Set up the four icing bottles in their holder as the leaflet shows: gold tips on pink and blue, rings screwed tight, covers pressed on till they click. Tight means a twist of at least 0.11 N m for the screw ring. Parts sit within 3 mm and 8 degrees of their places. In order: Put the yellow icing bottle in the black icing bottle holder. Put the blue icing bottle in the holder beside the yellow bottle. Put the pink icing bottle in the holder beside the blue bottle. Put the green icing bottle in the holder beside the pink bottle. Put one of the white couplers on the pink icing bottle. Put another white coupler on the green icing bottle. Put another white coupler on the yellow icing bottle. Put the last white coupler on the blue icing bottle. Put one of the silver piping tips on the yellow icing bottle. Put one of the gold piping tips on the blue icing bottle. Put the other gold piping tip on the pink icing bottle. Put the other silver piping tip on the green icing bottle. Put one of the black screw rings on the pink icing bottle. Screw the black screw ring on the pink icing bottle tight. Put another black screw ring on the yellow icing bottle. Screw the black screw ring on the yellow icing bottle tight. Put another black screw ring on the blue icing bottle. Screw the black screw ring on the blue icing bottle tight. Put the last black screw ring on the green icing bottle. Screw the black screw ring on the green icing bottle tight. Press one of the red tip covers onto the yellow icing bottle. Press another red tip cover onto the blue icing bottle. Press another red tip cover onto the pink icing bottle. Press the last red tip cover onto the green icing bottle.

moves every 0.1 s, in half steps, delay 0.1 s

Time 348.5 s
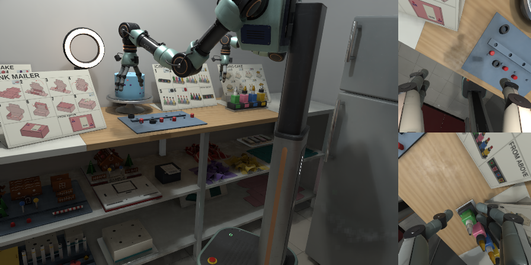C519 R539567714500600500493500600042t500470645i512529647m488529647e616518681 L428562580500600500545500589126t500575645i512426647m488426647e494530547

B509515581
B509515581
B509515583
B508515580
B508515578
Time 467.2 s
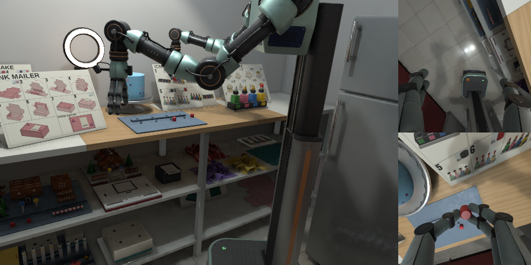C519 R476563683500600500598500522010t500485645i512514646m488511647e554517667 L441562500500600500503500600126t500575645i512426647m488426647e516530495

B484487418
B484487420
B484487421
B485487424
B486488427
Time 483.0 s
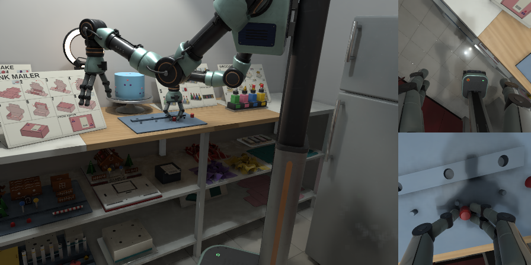C519 R476610632503600501592496540016t500483645i512517646m488515647e549546604 L415562516500600500529500596126t500575645i512426647m488426647e486530493

R502484500t500499500m500500499
R502472502500502500500i500496500m500500499
R509458517t500504499i500499500m500496499
R517446535t500511497i500496499m500492498
R531442563t500512496i500496498m500491498
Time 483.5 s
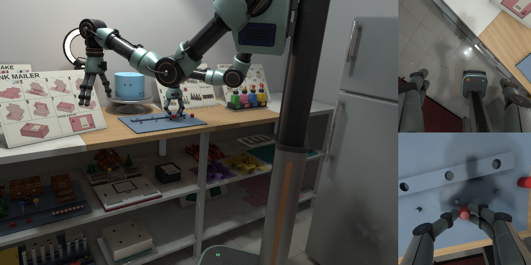C519 R476605634503600502592496539015t500482646i512514647m488514646e550546606 L415562516500600500529500596126t500575645i512426647m488426647e486530493

R541442584498498500500t500510496i500495497
R545440595498496500500i500494498m500490497
R545438597498496502500i500494498m500490496
R543436596500496502500t500508497
R545434595500494500500
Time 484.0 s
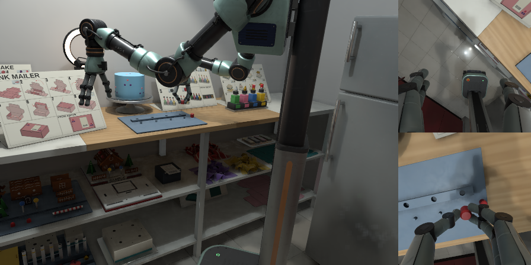C519 R486589656502600501591497541011t500485645i512514646m488514647e559538627 L415562517500600500529500596126t500575645i512426647m488426647e486530493

R545436595498494500500
R545438595498496502500
R545438593500496502500
R544440591500496502500
R535450575t500510496i500494498m500490496
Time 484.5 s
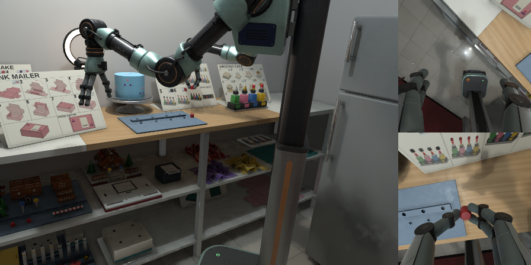C519 R499571685501600500589499546011t500485645i512514646m488513647e570518649 L415562517500600500529500596126t500575645i512426647m488426647e486530493

R528458558500498500500
R519470537m500489496
R514482522502498500500i500493498
R510490510t500511496
R507492505
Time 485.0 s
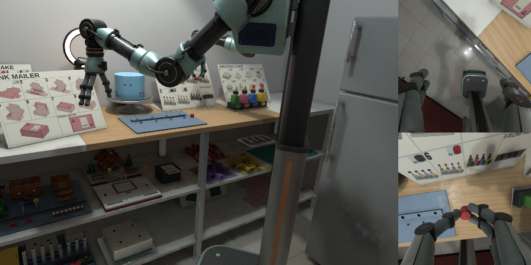C519 R504564697501600500588499547011t500485645i512513646m488513647e570512653 L415562517500600500529500596126t500575645i512426647m488426647e486530492

Ri500493497
Rm500488495
hold
hold
hold
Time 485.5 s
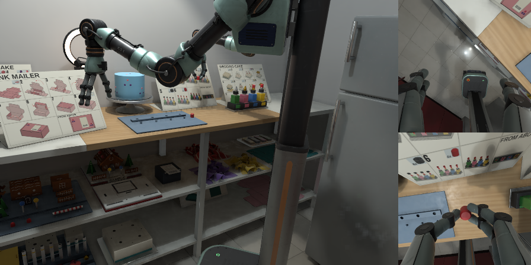C519 R505563698501600500588499547011t500485645i512513646m488513647e571511653 L415562517500600500529500596126t500575645i512426647m488426647e486530492

hold
R503496495
hold
R501496496
R501498496
hold
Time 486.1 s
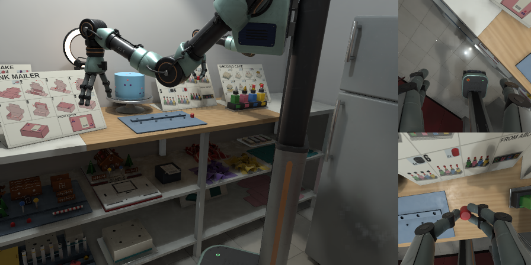C519 R505563698501600500588499547011t500485645i512513646m488513647e571511653 L415562517500600500529500596126t500575645i512426647m488426647e486530492

B500500499
B500498491
R504496497498500502500 B499495475
R504498499 B499491458
B498488446
R507502503500500500500 B498486437
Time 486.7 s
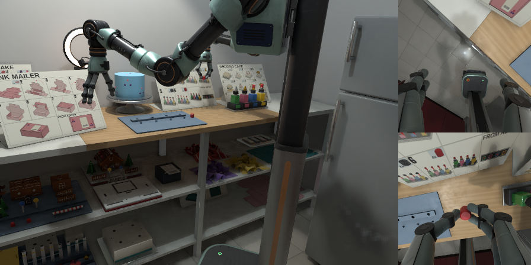C519 R517562703500600500591500541011t500485645i512513646m488513647e581511655 L415562528500600500535500594126t500575645i512426647m488426647e485530500

B497485433
B498486437
B498488445
B498491458
B499495475
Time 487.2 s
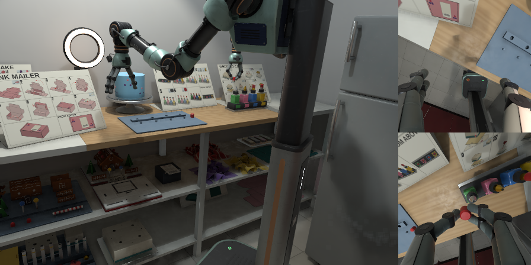C519 R565563718500600500598500519011t500485645i512513646m488513647e615511655 L426562571500600500556500583126t500575645i512426647m488426647e486530527

Ri500495498
hold
hold
hold
hold
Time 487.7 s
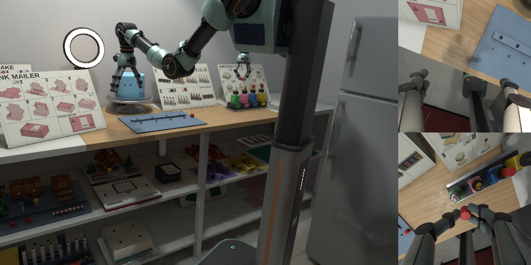C519 R573563718500600500599500515011t500485645i512513646m488513647e621511654 L428562578500600500559500581126t500575645i512426647m488426647e487530531

Rt500512495i500494498m500488495
Ri500493498m500487495
hold
hold
hold
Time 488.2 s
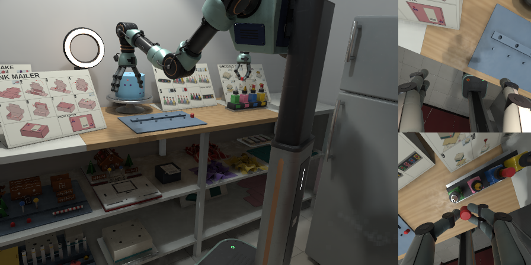C519 R574563718500600500599500515011t500485645i512513646m488513647e621511654 L428562578500600500559500581126t500575645i512426647m488426647e487530531

R509502504
R519506515
R532510526500500498500
R537514536501500496500
R530518531501502496500
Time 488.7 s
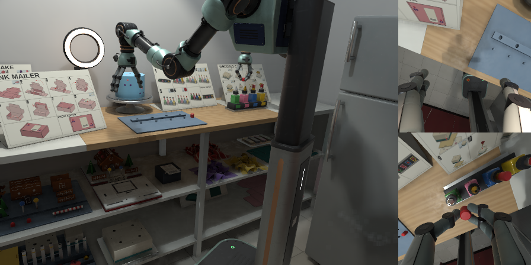C519 R578565723501600499599499515011t500485645i512513646m488513647e619511655 L428562578500600500559500581126t500575645i512426647m488426647e487530532

R520516519501502496500
R509510504
R504504497
hold
R501498496
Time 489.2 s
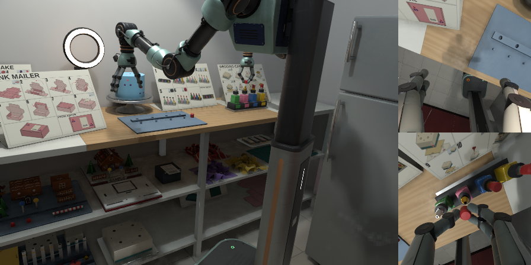C519 R582569727503600500599497514011t500485645i512513646m488513647e616511656 L428562578500600500559500581126t500575645i512426647m488426647e487530531

hold
hold
hold
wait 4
R504498497
hold
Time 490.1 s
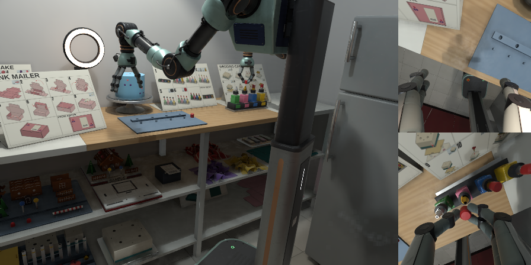C519 R582569727504600500599497514011t500485645i512513646m488513647e616512656 L428562578500600500559500581126t500575645i512426647m488426647e487530531

hold
R501496496
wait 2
R500498500
R500502502
R498504502502500500500
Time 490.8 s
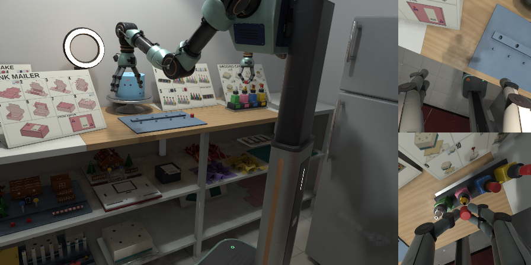C519 R582569728504600500599496514011t500485645i512513646m488513647e616512656 L428562578500600500559500581126t500575645i512426647m488426647e487530531

R499504504m500486494
R500504502
R500506500502500500500
R500506500
R502506498
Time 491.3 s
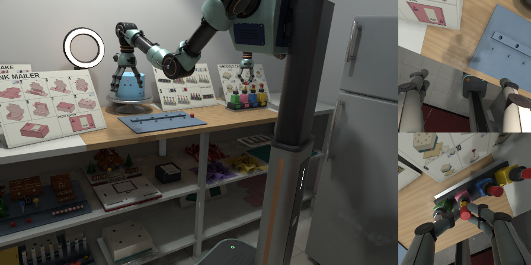C519 R582572729504600501599496514011t500485645i512513646m488513647e613513656 L428562578500600500559500581126t500575645i512426647m488426647e487530531

R502506498
R501508496
R499508496
R501508496
R501506496
